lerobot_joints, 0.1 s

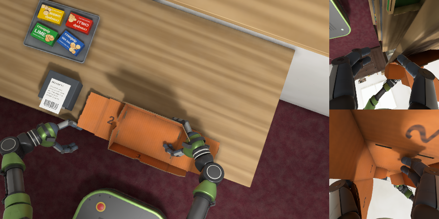R joints 2 10 56 88 -44 121, 566 -56 817, 9 75 -66, -94 -14 -30, 84, tips 0 -56 145, 12 45 144, -12 45 147. L joints 44 -4 65 82 -71 106, 419 272 782, 28 -69 -66, 93 1 38, 60, tips 0 39 145, 12 -38 147, -12 -38 146. Torso joints 735. Base. Camera 427 -83 2309, 14 6 -99, 40 -92 0
{"right_j1.pos": 2.0, "right_j2.pos": 10.2, "right_j3.pos": 55.7, "right_j4.pos": 88.4, "right_j5.pos": -43.6, "right_j6.pos": 121.1, "right_grip.pos": 67, "right_thumb_x.pos": 0.0, "right_thumb_y.pos": -56.2, "right_thumb_z.pos": 144.9, "right_index_x.pos": 11.5, "right_index_y.pos": 44.6, "right_index_z.pos": 143.8, "right_middle_x.pos": -11.5, "right_middle_y.pos": 45.3, "right_middle_z.pos": 146.6, "left_j1.pos": 44.0, "left_j2.pos": -3.8, "left_j3.pos": 65.1, "left_j4.pos": 82.3, "left_j5.pos": -71.3, "left_j6.pos": 106.4, "left_grip.pos": 47, "left_thumb_x.pos": 0.0, "left_thumb_y.pos": 38.8, "left_thumb_z.pos": 145.2, "left_index_x.pos": 11.5, "left_index_y.pos": -37.9, "left_index_z.pos": 146.5, "left_middle_x.pos": -11.5, "left_middle_y.pos": -37.9, "left_middle_z.pos": 146.5, "t1.pos": 734.9, "forward.pos": 0.0, "left.pos": 0.0, "turn_left.pos": 0.0}

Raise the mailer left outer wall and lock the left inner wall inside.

{"right_j1.pos": 2.0, "right_j2.pos": 10.0, "right_j3.pos": 52.8, "right_j4.pos": 94.4, "right_j5.pos": -43.9, "right_j6.pos": 112.6, "right_grip.pos": 56, "right_thumb_x.pos": 0.0, "right_thumb_y.pos": -50.6, "right_thumb_z.pos": 145.6, "right_index_x.pos": 11.5, "right_index_y.pos": 46.5, "right_index_z.pos": 147.0, "right_middle_x.pos": -11.5, "right_middle_y.pos": 46.3, "right_middle_z.pos": 146.6, "left_j1.pos": 41.2, "left_j2.pos": -6.5, "left_j3.pos": 75.5, "left_j4.pos": 80.5, "left_j5.pos": -71.4, "left_j6.pos": 113.6, "left_grip.pos": 48, "left_thumb_x.pos": 0.0, "left_thumb_y.pos": 38.6, "left_thumb_z.pos": 145.2, "left_index_x.pos": 11.5, "left_index_y.pos": -37.5, "left_index_z.pos": 146.5, "left_middle_x.pos": -11.5, "left_middle_y.pos": -37.5, "left_middle_z.pos": 146.4, "t1.pos": 733.6, "forward.pos": 0.0, "left.pos": 0.0, "turn_left.pos": 0.0}
